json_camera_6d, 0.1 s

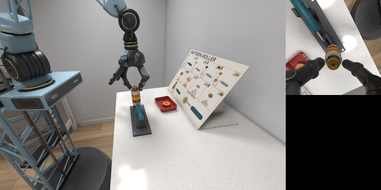R -40 -46 634, 5 88 47, -90 -16 41, 38, tips 0 -32 176, 30 124 157, 0 30 178, -30 124 157. Base. Camera 404, -6 -88 -47
{"arm": {"position": [-0.040, -0.046, 0.634], "rotation": [-0.438, 0.441, -0.783, -0.897, -0.163, 0.411], "gripper": 0.038, "thumb": [0.000, -0.032, 0.176], "index": [0.030, 0.124, 0.157], "middle": [0.000, 0.030, 0.178], "ring": [-0.030, 0.124, 0.157]}, "base": [0.000, 0.000, 0.000]}

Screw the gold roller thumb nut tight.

{"arm": {"position": [-0.040, -0.046, 0.634], "rotation": [-0.166, 0.469, -0.868, -0.985, -0.031, 0.171], "gripper": 0.038, "thumb": [0.000, -0.031, 0.176], "index": [0.030, 0.125, 0.157], "middle": [0.000, 0.031, 0.178], "ring": [-0.030, 0.124, 0.157]}, "base": [0.000, 0.000, 0.000]}
